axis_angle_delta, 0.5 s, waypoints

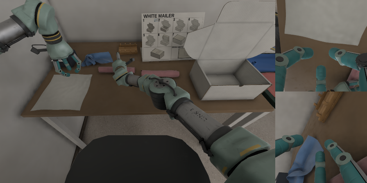R 782 133 42, 94 21 -26, -27 -1 -96, 32, tips 0 -41 145, 13 8 155, -15 7 155. L 547 320 159, 0 0 -100, 76 65 1, 31, tips 0 24 146, 20 -12 147, -20 -12 147. Base. Head 0 50. Camera 102 2 538, 64 0 -77, 0 -100 0

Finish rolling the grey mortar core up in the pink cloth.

right position: 0.1 0.1 -0.2; rotation: 0.81 -0.58 -0.12 0.7; gripper: 3.5; thumb: 0.0 0.0 0.0; index: 0.0 0.4 0.0; middle: -0.1 0.2 0.0
left position: 0.0 0.0 0.0; thumb: 0.0 0.0 0.0; index: 0.0 0.0 0.0; middle: 0.0 0.0 0.0
base: 0.0 0.0 0.0
